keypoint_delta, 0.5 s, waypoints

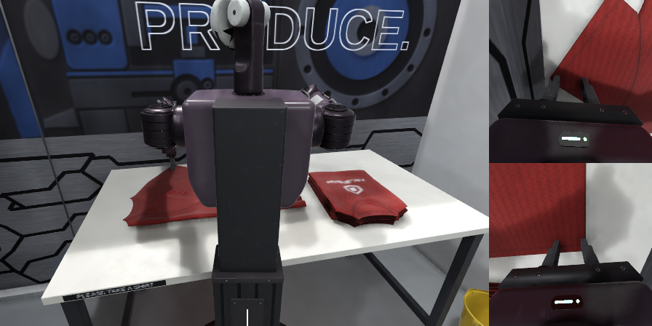R 157 582 1249, 0 100 0, -21 0 98, 40. L -366 581 1260, 0 100 0, 21 0 -98, 41. Base. Camera 1400, 0 41 91, 100 -1 0

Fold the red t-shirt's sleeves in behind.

R500509499 L500505500
